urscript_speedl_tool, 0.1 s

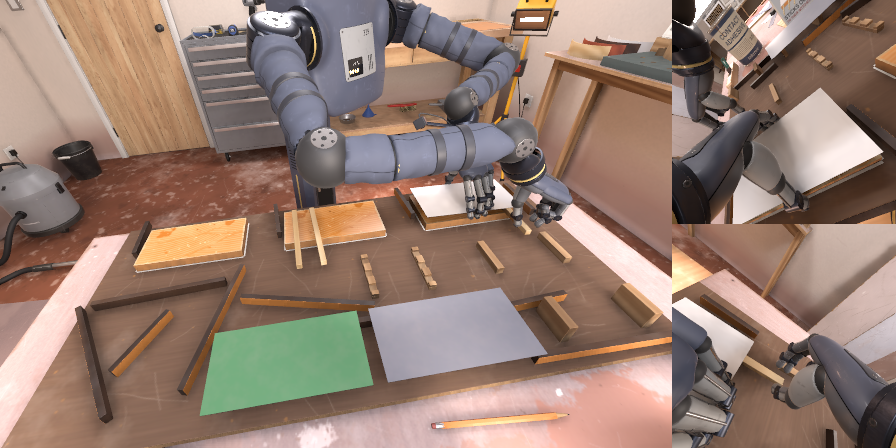R 379 424 507, 0 100 0, 99 0 11, 24, tips 15 27 124, 24 67 125, 6 67 126, -10 41 66, -22 39 59. L 274 441 618, 0 100 0, -15 0 99, 96, tips 16 19 119, 21 -115 119, 4 -113 121, -13 -114 117, -28 -106 101. Base. Camera 482, -4 63 78, 100 6 0

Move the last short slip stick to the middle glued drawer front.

speedl(in_tool([-0.001, -0.004, 0.035, 0.00, 0.00, 0.00]), a=5) # right
rq_move(194) # right
set_thumb([-0.001, 0.025, 0.000]) # right
set_index([0.000, -0.027, -0.004]) # right
set_middle([0.000, -0.030, 0.000]) # right
set_ring([0.000, 0.000, 0.000]) # right
set_little([0.000, 0.000, 0.000]) # right
speedl(in_tool([0.000, 0.000, 0.000, 0.00, 0.00, 0.00]), a=5) # left
rq_move(0) # left
set_thumb([0.000, 0.000, 0.000]) # left
set_index([0.000, 0.000, 0.000]) # left
set_middle([0.000, 0.000, 0.000]) # left
set_ring([0.000, 0.000, 0.000]) # left
set_little([0.000, 0.000, 0.000]) # left
set_base([0.000, 0.000, 0.00])
